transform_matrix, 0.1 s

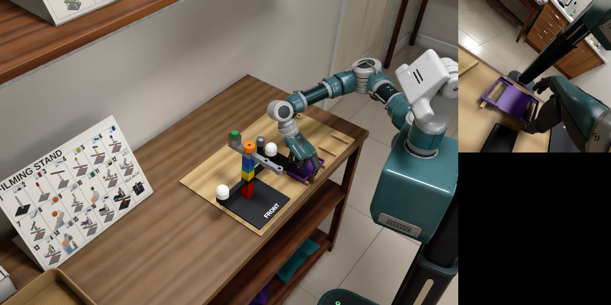R 385 -165 63, 0 0 -100, -98 19 0, 76, tips 15 1 124, 24 92 126, 7 92 126, -10 40 66, -21 39 60. Base. Camera 53 933 1179, 36 -63 -69, -87 -50 1
matrix: -0.186 -0.983 0.002 0.385 -0.983 0.186 0.005 -0.165 -0.005 -0.001 -1.000 0.063; gripper: 0.076; thumb: 0.015 0.001 0.124; index: 0.024 0.092 0.126; middle: 0.007 0.092 0.126; ring: -0.010 0.040 0.066; little: -0.021 0.039 0.060
base: 0.000 0.000 0.000

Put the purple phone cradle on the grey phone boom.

matrix: -0.187 -0.982 0.002 0.386 -0.982 0.187 0.005 -0.165 -0.006 -0.001 -1.000 0.060; gripper: 0.075; thumb: 0.015 0.002 0.124
